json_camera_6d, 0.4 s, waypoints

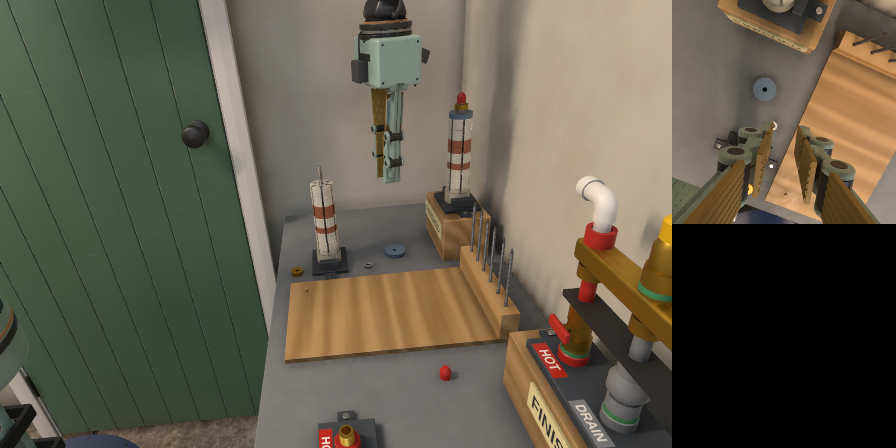R 102 -111 848, 7 89 45, 30 42 -86, 26. Base. Camera 534, -9 -88 -46
{"arm": {"position": [0.102, -0.111, 0.848], "rotation": [0.952, -0.194, 0.236, 0.298, 0.417, -0.859], "gripper": 0.026}, "base": [0.000, 0.000, 0.000]}

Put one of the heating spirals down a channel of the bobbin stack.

{"arm": {"position": [0.253, -0.081, 0.794], "rotation": [0.920, -0.249, 0.304, 0.383, 0.395, -0.835], "gripper": 0.026}, "base": [0.000, 0.000, 0.000]}
